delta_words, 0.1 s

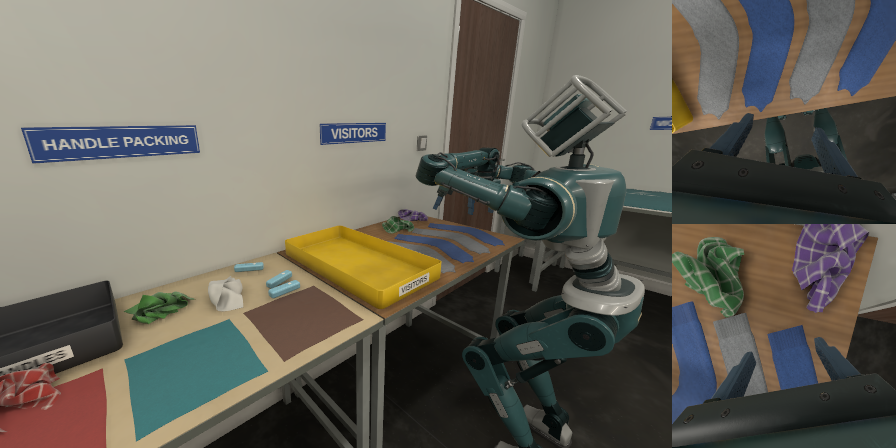R 514 391 1524, -28 95 14, 45 1 89, 82. L 559 320 1145, 0 100 -1, 97 0 26, 82. Base. Camera 1287, -1 30 95, 100 2 0

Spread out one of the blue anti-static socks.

R left 1 down 6 away 1 tipaway 0 close 6 L right 31 down 17 away 29 cw 1 close 6 B500500500
